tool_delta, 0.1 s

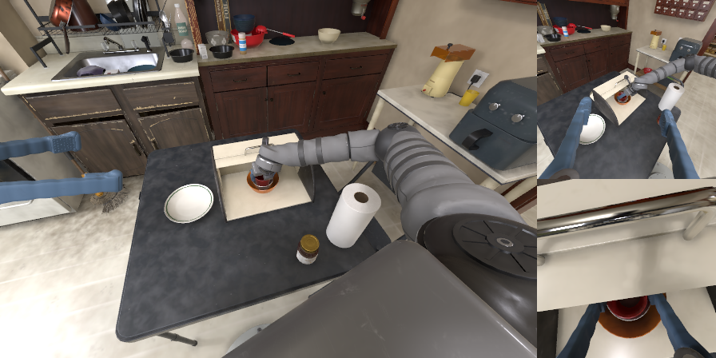R -26 634 602, -13 85 51, 97 0 26, 66. L -278 216 237, 53 45 72, 79 5 -61, 124. Camera 1426, 0 74 67, 100 0 0

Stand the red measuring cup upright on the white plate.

R507501480500500500494 L500500500
